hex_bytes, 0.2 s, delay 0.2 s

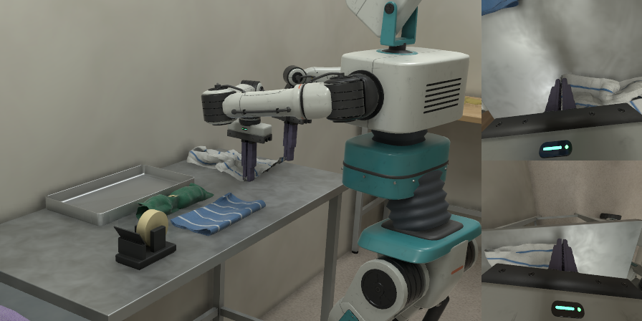R 174 593 2097, -2 100 -3, 70 -1 -72, 2. L 44 612 1934, 2 100 3, -81 0 59, 4. Base. Camera 1446, 1 28 96, 100 -3 0

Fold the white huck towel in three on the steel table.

7F581573A7F87FF74FFA67FA809733805801874FFF800800800
